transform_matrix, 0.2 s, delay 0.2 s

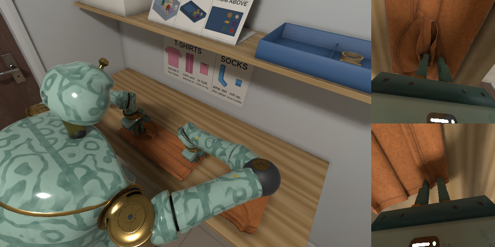R 523 -124 25, 34 -1 -94, 94 1 34, 20. L 445 186 31, 17 1 -98, -98 0 -18, 22. Base. Camera 51 -423 732, 57 46 -67, 66 -75 4
right matrix: -0.007 0.940 0.340 0.523 1.000 0.011 -0.011 -0.124 -0.014 0.340 -0.940 0.025; gripper: 0.020
left matrix: 0.002 -0.985 0.175 0.445 -1.000 0.000 0.009 0.186 -0.009 -0.175 -0.985 0.031; gripper: 0.022
base: 0.000 0.000 0.000

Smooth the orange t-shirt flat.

right matrix: -0.009 0.978 0.209 0.514 1.000 0.012 -0.012 -0.125 -0.014 0.208 -0.978 0.024
left matrix: 0.002 -0.996 0.089 0.432 -1.000 -0.001 0.007 0.186 -0.006 -0.089 -0.996 0.030; gripper: 0.024
